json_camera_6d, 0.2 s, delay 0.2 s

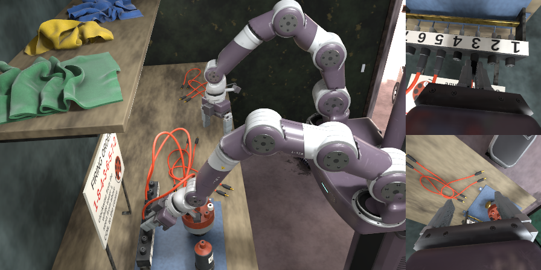R 50 -23 1268, 5 81 58, 69 39 -61, 93. L -171 273 1081, -69 52 50, -14 59 -80, 14. Base. Camera 1831, -6 -81 -58
{"right": {"position": [0.050, -0.023, 1.268], "rotation": [0.720, -0.434, 0.541, 0.692, 0.390, -0.608], "gripper": 0.093}, "left": {"position": [-0.171, 0.273, 1.081], "rotation": [0.705, 0.625, 0.334, -0.141, 0.586, -0.798], "gripper": 0.014}, "base": [0.000, 0.000, 0.000]}

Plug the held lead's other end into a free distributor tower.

{"right": {"position": [0.044, -0.021, 1.269], "rotation": [0.720, -0.437, 0.539, 0.691, 0.388, -0.610], "gripper": 0.093}, "left": {"position": [-0.171, 0.273, 1.080], "rotation": [0.716, 0.618, 0.325, -0.141, 0.584, -0.800], "gripper": 0.000}, "base": [0.000, 0.000, 0.000]}
